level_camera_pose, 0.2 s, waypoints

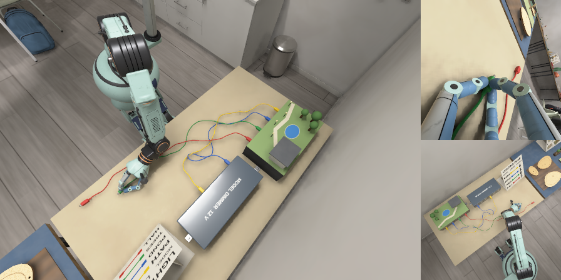R -317 863 200, -59 50 -64, -81 -43 41, 7, tips 0 -14 146, 5 3 145, -12 9 146. Base. Camera 880, 5 89 45, 100 -6 0
R421716300441550436419457541007t500500500i500500500m500500500 B500500500

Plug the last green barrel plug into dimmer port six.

R421715300441550437419457541000t500510495i489494493m513490492
